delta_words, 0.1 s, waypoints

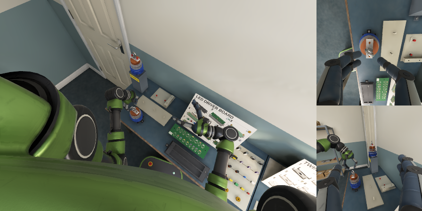R 140 628 296, -62 0 78, 78 0 62, 126, tips 0 -75 146, 12 74 147, -12 74 147. L -177 802 416, 0 100 1, 71 -1 71, 36, tips 0 27 145, 12 -26 147, -12 -26 147. Camera 1025, 0 89 46, 100 0 0

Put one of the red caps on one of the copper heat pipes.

R down 1 tipaway 0t500500500i500500500m500500500 L right 4 up 2 away 4 tipnear 1 close 7t500495500i500505500m500505500
